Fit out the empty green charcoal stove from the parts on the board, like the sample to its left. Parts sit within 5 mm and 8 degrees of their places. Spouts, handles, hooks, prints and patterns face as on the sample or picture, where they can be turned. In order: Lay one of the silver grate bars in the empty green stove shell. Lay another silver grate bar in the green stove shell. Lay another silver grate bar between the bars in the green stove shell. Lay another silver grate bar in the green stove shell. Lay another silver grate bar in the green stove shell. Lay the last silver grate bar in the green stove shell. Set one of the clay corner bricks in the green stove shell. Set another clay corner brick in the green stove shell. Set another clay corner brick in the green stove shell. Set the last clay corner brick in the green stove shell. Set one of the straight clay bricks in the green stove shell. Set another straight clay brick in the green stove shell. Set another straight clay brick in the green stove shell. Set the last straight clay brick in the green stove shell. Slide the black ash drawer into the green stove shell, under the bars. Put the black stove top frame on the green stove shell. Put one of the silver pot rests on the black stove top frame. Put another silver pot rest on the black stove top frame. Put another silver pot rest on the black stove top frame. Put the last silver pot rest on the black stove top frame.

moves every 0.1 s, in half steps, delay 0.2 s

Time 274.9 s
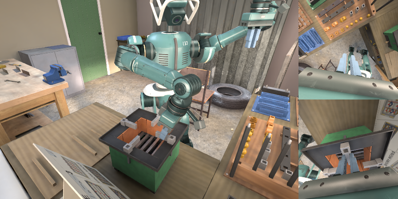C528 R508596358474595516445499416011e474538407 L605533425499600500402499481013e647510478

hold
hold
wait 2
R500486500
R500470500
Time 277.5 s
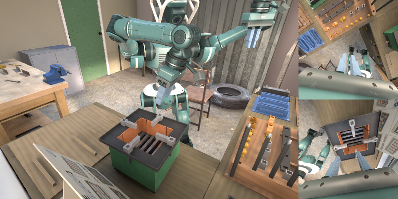C528 R507565370474595516445499416050e468513415 L605533425499600500402499481013e647510478

hold
hold
hold
hold
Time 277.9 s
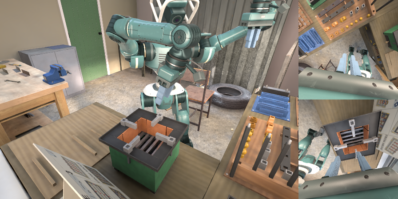C528 R507565370474595516445499416050e468513415 L605533425499600500402499481013e647510478

done
